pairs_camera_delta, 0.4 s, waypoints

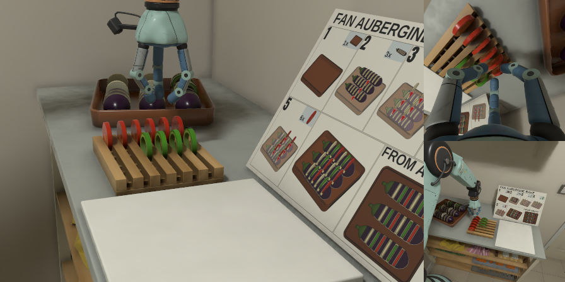R -92 -84 972, -4 95 31, 74 -18 65, 26, tips 0 -21 146, 18 11 147, -18 11 147. Base. Camera 346, 2 -94 -33

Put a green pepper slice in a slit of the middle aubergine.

position x=-15 y=+40 z=-79 rotation rx=+0.6 ry=+20.8 rz=+5.6 grip=+1 index index_x=+0 index_y=-1 index_z=-1 middle middle_x=+0 middle_y=+0 middle_z=+0
